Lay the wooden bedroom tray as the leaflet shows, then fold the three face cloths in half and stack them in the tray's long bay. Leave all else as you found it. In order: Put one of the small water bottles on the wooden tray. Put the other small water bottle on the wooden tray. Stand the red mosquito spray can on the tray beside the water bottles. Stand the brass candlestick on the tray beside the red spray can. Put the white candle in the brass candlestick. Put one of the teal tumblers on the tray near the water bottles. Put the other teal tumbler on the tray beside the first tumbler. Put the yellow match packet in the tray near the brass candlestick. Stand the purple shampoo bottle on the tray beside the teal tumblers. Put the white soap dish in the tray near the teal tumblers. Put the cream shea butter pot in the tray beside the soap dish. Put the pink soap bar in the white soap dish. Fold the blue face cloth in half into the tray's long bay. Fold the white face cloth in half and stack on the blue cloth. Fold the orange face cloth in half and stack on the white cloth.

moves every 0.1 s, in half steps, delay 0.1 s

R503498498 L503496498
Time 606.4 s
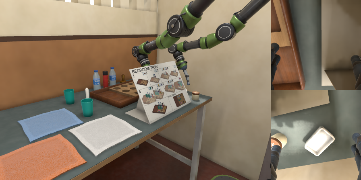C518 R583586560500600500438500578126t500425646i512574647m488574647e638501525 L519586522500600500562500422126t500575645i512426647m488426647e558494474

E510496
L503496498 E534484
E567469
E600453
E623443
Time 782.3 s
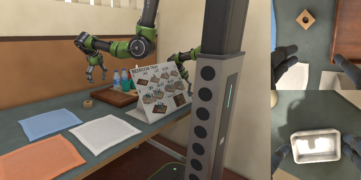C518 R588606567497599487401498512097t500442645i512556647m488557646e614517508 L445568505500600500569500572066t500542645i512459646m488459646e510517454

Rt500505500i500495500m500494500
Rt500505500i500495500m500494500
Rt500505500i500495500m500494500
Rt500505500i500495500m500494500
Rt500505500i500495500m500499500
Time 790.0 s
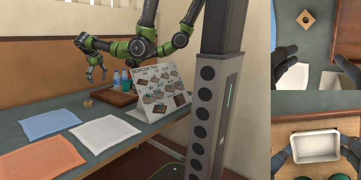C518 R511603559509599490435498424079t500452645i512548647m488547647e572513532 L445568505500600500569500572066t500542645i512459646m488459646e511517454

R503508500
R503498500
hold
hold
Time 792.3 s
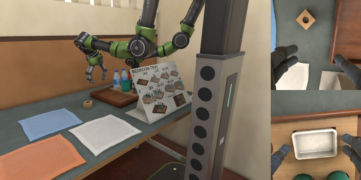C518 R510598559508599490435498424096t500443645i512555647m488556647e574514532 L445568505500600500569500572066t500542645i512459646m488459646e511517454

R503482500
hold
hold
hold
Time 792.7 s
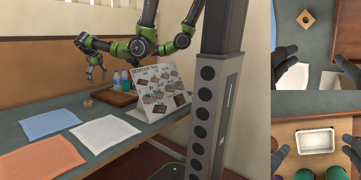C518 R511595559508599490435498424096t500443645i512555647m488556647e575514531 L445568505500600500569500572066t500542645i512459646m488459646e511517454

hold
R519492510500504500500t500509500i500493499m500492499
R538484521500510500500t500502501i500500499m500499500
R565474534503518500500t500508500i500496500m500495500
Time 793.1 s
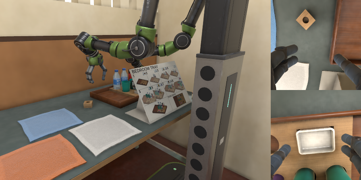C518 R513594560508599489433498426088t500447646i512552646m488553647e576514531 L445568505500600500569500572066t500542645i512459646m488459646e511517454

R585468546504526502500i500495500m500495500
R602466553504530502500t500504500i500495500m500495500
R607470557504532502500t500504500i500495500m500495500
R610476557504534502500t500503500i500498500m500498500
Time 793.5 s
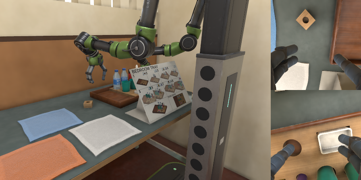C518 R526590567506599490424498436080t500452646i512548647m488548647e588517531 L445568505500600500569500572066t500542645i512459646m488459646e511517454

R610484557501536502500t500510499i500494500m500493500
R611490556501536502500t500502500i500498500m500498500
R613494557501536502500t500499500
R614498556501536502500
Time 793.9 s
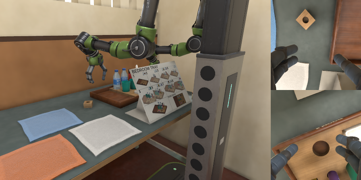C518 R544588577502599490412497453072t500455645i512545647m488545647e598519528 L445568505500600500569500572066t500542645i512459646m488459646e511517454

R614498556503536500500
R614500553502536499500
R612500550503536500500
R609500534503536500500
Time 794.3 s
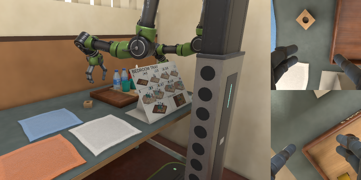C518 R561588586500600490404497471074t500454645i512545647m488545647e603519525 L445568505500600500569500572066t500542645i512459646m488459646e511517454

R605500517503536500500
R602502488504536499500
R597504464506536501500
R592506439507536499500
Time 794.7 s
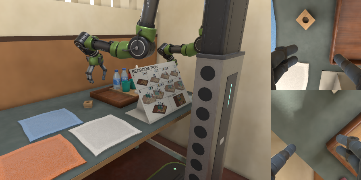C518 R575588586498600492401497487074t500454645i512545647m488545647e608519519 L445568505500600500569500572066t500542645i512459646m488459646e511517454

R588508422507536499500
R585508411507536499500
R581508404507536499500
R579508401507536499500
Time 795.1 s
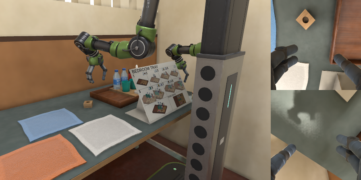C518 R589590572497600497400497509074t500454645i512545647m488545647e616516505 L445568505500600500569500572066t500542645i512459646m488459646e511517454

R572506396509534498500
R567506393507532496500
R561506389507530496500
R556508386507528496500
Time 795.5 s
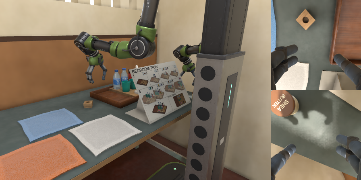C518 R598591558498600501403497524074t500454645i512545647m488545647e625510490 L445568505500600500569500572066t500542645i512459646m488459646e510517454

R553508388507528496500
R546506402506524498500
R536504424505518496500
R524502451503512497500
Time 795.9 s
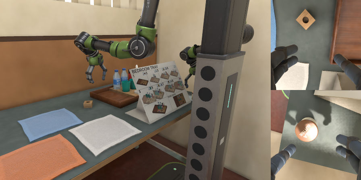C518 R605592542500600505407498536074t500454645i512545647m488545647e635503481 L445568505500600500569500572066t500542645i512459646m488459646e510517454

hold
hold
hold
hold
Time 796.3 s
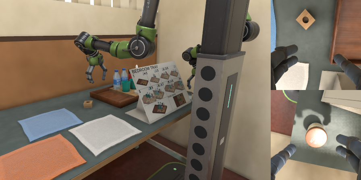C518 R607592539501600506408498539074t500454645i512545647m488545647e638501480 L445568505500600500569500572066t500542645i512459646m488459646e510517454

hold
R499518498498500501500t500502500i500499500m500499500
R499536498t500506500i500495500m500495500
R499550498t500502500i500499500m500499500
R499554498t500507500i500494500m500494500
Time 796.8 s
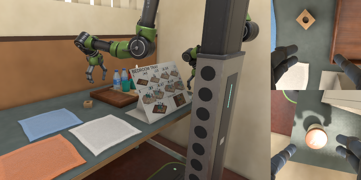C518 R607596539500600505408498539068t500458645i512542647m488542647e637502481 L445568505500600500569500572066t500542645i512459646m488459646e510517454

R498548501t500501500i500498500m500498500
R498542501t500505500i500496500m500496500
R500530500t500498500i500500501m500501500
R500522500i500501500m500501500
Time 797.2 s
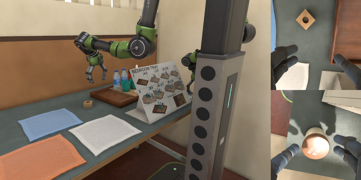C518 R606603539500600505408498539062t500461646i512540647m488540647e635504484 L445568505500600500569500572066t500542645i512459646m488459646e510517454

R502512499i500501500m500501500
Rt500499500
hold
hold
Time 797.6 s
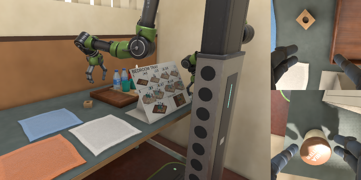C518 R606604539500600505408498539065t500458646i512540647m488541647e635504484 L445568505500600500569500572066t500542645i512459646m488459646e510517454

Rt500505500i500495500m500495500
hold
Rt500505500i500495500m500495500
Rt500505500i500495500m500495500
Rt500505500i500495500m500495500
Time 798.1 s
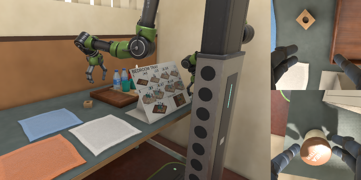C518 R606604539500600505408498539056t500463646i512536647m488536647e635504484 L445568505500600500569500572066t500542645i512459646m488459646e510517454

Rt500505500i500495500m500495500
Rt500505500i500495500m500495500
Rt500505500i500494500m500495500
Rt500500499i500494500m500495500
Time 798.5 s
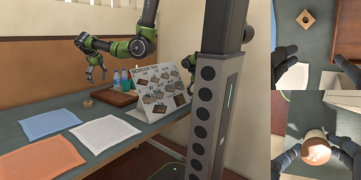C518 R606604539500600505408498539044t500469646i512530647m488530647e635504484 L445568505500600500569500572066t500542645i512459646m488459646e510517454

Rt500499500i500499500m500499500
Rt500506499i500496499m500497499
Rt500514497i500494498m500494498
Rt500517495i500490497m500490497
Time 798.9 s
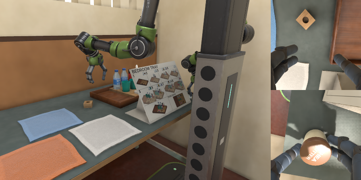C518 R606604539500600505408498539043t500469646i512529647m488529647e635504484 L445568505500600500569500572066t500542645i512459646m488459646e510517454

Rt500515496i500489497m500489497
Ri500488497m500488497
hold
hold
hold
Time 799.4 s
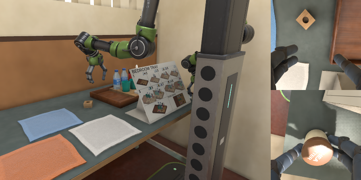C518 R606604539500600505408498539041t500471645i512529647m488529646e635504484 L445568505500600500569500572066t500542645i512459646m488459646e510517454

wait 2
R502496499
R500490500
R500474503501498502500
R496458508501496502500
R492442522501492502500
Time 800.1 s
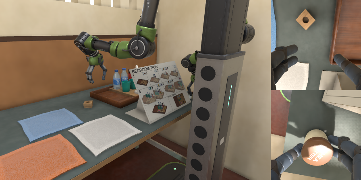C518 R606602540500600506408498538041t500471645i512529647m488529646e636504483 L445568505500600500569500572066t500542645i512459646m488459646e510517454

R485434538500490500500
R479444556500484500500
R472458573500480500500
R467476585500476500500
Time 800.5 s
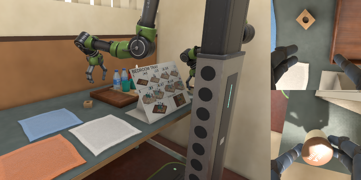C518 R603592548499600505405497530041t500471645i512529647m488529646e633505483 L445568505500600500569500572066t500542645i512459646m488459646e510517454

R461486594500474500500
R458492597500472500500
R454494598500472500500
R447494593502470499500
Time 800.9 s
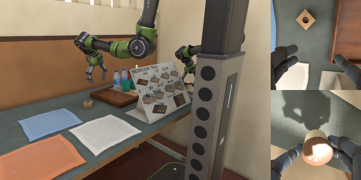C518 R596591563498600505401497516041t500471645i512529647m488529646e625511492 L445568505500600500569500572066t500542645i512459646m488459646e510517454

R440492591502468499500
R432492585502466499500
R426492580501466502500
R420490576501466502500
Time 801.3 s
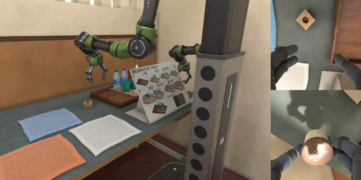C518 R585590576498600505400498498041t500471645i512529647m488529646e619515503 L445568505500600500569500572066t500542645i512459646m488459646e510517454

R419490575501464502500
R419490572500464500500
R417490566500464500500
R415492555500468500500
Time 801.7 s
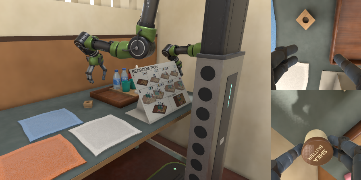C518 R573589587497600504402498479041t500471645i512529647m488529646e612518514 L445568505500600500569500572066t500542645i512459646m488459646e511517454

R410494538501470502500
R406496515501476502500
R402496498501480502500
R398498481500482500500
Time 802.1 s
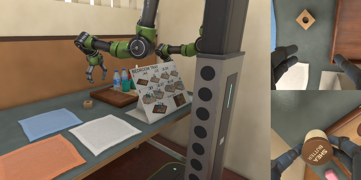C518 R560589591496600504405498468041t500471645i512529647m488529646e606519522 L445568505500600500569500572066t500542645i512459646m488459646e511517454

R398498471500484500500
R397500466500484500500
R401504465500486500500
R405514464498486501500
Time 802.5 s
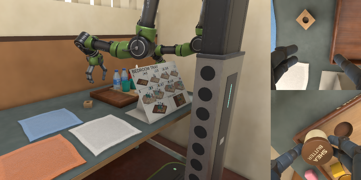C518 R542589586497600504409499459041t500471645i512529647m488529646e600519528 L445568505500600500569500572066t500542645i512459646m488459646e511517454

R411524465500490503500
R429532468
R450534474
R470526483
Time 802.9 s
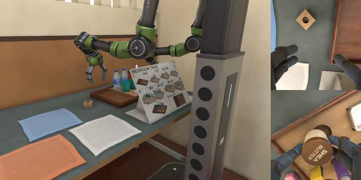C518 R531594581496600504410498456041t500471645i512529647m488529646e593518531 L445568505500600500569500572066t500542645i512459646m488459646e511517454

hold
hold
hold
hold
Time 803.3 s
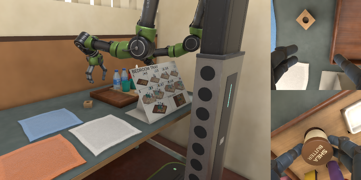C518 R530595580495600504410498456041t500471645i512529647m488529646e591518531 L445568505500600500569500572066t500542645i512459646m488459646e511517454

hold
R504500499
R507500502
R507502502
R507504502
R506508501
R504510499
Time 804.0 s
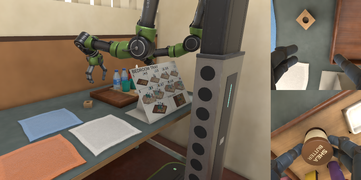C518 R531596581495600504410498456041t500471645i512529647m488529646e591518531 L445568505500600500569500572066t500542645i512459646m488459646e511517454

R502512499
R502510499t500512497i500487496
R502512499500498500500
R502512499
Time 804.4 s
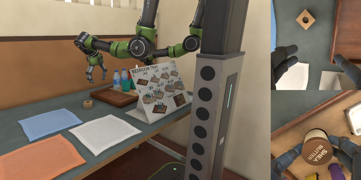C518 R531598581495600504410498456041t500471645i512529646m488529646e591518531 L445568505500600500569500572066t500542645i512459646m488459646e511517454

R502512499
R502510499500500500500
R502510499
R502512499
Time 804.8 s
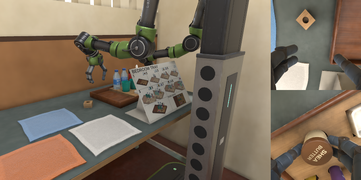C518 R531600581496600504410498455041t500471645i512529646m488528646e590518532 L445568505500600500569500572066t500542645i512459646m488459646e511517454

R503512500
R503512500
R503510500
R502510499
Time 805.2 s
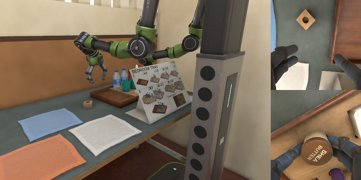C518 R531602581496600504410498456041t500471645i512529646m488528646e590517532 L445568505500600500569500572066t500542645i512459646m488459646e511517454

R502508499
R502506499
R502498499
hold
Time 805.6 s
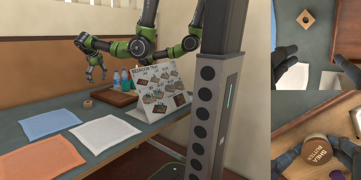C518 R531603581496600504410498456041t500471645i512528646m488528646e589517532 L445568505500600500569500572066t500542645i512459646m488459646e511517454

hold
hold
hold
hold
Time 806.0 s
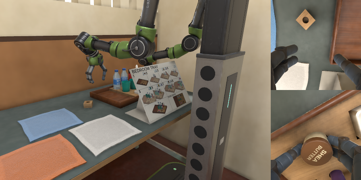C518 R531603581496600504410498456042t500470645i512529646m488529646e589517532 L445568505500600500569500572066t500542645i512459646m488459646e511517454

Rt500508499i500493499m500493499
Rt500501500i500499500m500499500
Rt500499500i500501500m500501500
Rt500498500i500502500m500502500
Rt500497500i500503500m500504500
Rt500494500i500506500m500507500
Rt500491500i500509500m500509500
hold
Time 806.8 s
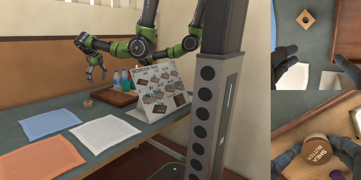C518 R531603581496600504410498456057t500462645i512536646m488536646e589517532 L445568505500600500569500572066t500542645i512459646m488459646e511517454

hold
hold
R503496500
R503486500
R503474500
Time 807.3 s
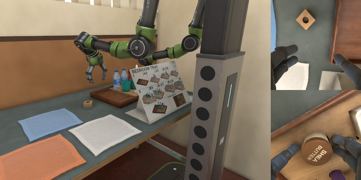C518 R531603581496600504410498456063t500459645i512539646m488539646e590517532 L445568505500600500569500572066t500542645i512459646m488459646e511517454

R502456499
R502450499
R502460499
hold
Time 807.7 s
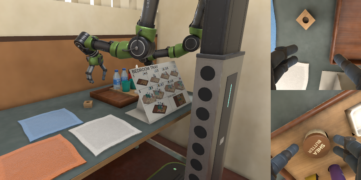C518 R531596581495600504410498456063t500459645i512539646m488539646e591518531 L445568505500600500569500572066t500542645i512459646m488459646e511517454

hold
hold
hold
R510488512500498500500t500503500i500498500m500498500
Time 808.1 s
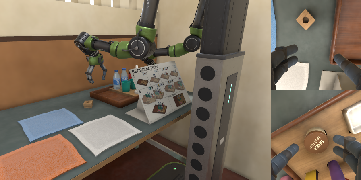C518 R531595581496600504410498456063t500459645i512539646m488539646e592518531 L445568505500600500569500572066t500542645i512459646m488459646e511517454

R522478526498496501500t500505500i500495500m500495500
R538466546497494500500
R551460562497492500500t500505500i500495500m500495500
R554458575497488500500t500502500i500499500m500499500
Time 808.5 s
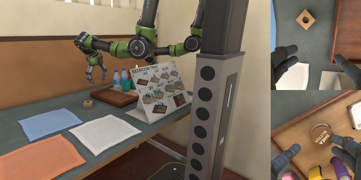C518 R536590588495600502412497453053t500465645i512534646m488534646e594518531 L445568505500600500569500572066t500542645i512459646m488459646e511517454

R553464583497486503500t500507499i500495499m500495499
R546474589498482504500t500502500i500498500m500498500
R536486597499478506500t500507499i500494500m500494500
R530494602501476504500t500498501i500500501m500500501
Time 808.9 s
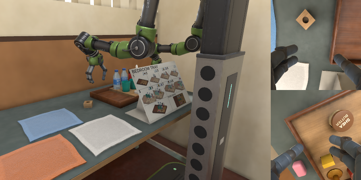C518 R542586599493600500416494446046t500469645i512532646m488532646e595518533 L445568505500600500569500572066t500542645i512459646m488459646e511517454

R526500606502476506500
R520504606502476506500
R513510603501476507500
R499520599501480504500m500501500
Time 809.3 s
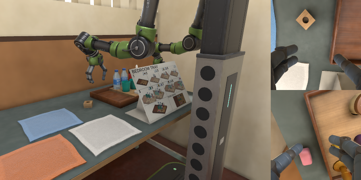C518 R545587616490600499424492435048t500467646i512532647m488532647e592517539 L445568505500600500569500572066t500542645i512459646m488459646e511517454

R487530594
R473542587501494502500
R464548579
R463544565
